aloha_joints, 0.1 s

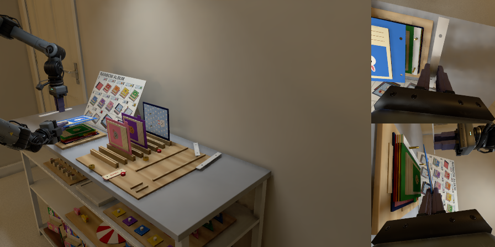R joints -25 7 -23 79 -7 35 75, 340 -37 96, 87 49 -1, -5 11 99, 5. L joints 62 32 -98 92 -67 -24 146, 409 155 117, 0 0 -100, 0 100 0, 19. Torso joints 634. Base. Camera -174 -1324 555, 67 66 -34, 70 -71 -1
[1.084, 0.560, -1.716, 1.608, -1.164, -0.426, 2.557, 0.20, -0.439, 0.115, -0.405, 1.379, -0.124, 0.614, 1.306, 0.06, 0.634, 0.000, 0.000, 0.000]

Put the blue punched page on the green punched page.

[1.089, 0.549, -1.732, 1.589, -1.153, -0.413, 2.552, 0.16, -0.430, 0.112, -0.406, 1.356, -0.124, 0.626, 1.304, 0.00, 0.635, 0.000, 0.000, 0.000]
